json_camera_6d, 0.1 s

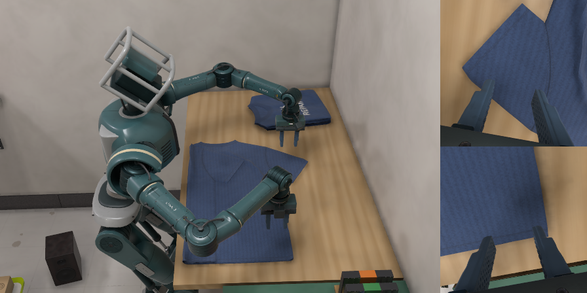R 186 257 1585, 3 77 63, 100 -4 -1, 44. L 275 -13 1937, 2 82 57, -100 2 0, 44. Base. Camera 2079, -3 -80 -60
{"right": {"position": [0.186, 0.257, 1.585], "rotation": [-0.017, -0.633, 0.774, 0.999, -0.036, -0.007], "gripper": 0.044}, "left": {"position": [0.275, -0.013, 1.937], "rotation": [0.010, 0.569, -0.823, -1.000, 0.023, 0.004], "gripper": 0.044}, "base": [0.000, 0.000, 0.000]}

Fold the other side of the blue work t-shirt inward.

{"right": {"position": [0.196, 0.286, 1.589], "rotation": [-0.017, -0.612, 0.791, 0.999, -0.036, -0.007], "gripper": 0.044}, "left": {"position": [0.296, 0.002, 1.958], "rotation": [0.020, 0.588, -0.809, -0.999, 0.034, 0.000], "gripper": 0.044}, "base": [0.000, 0.000, 0.000]}
